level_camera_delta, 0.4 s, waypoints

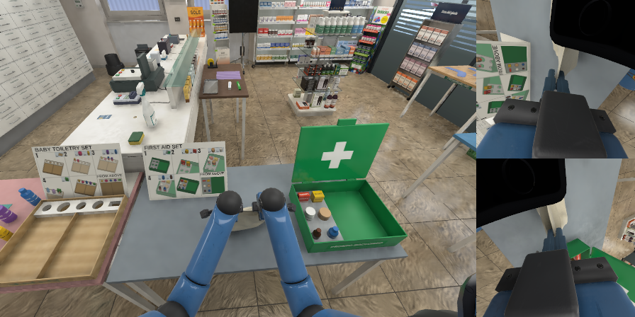R 94 686 432, -3 90 43, -8 -43 90, 4. L -32 686 422, -3 90 43, 7 43 -90, 6. Base. Camera 1649, 0 68 73, 100 0 0

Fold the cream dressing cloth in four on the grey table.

R507547457489501499501 L506547457488500499499 B500500500
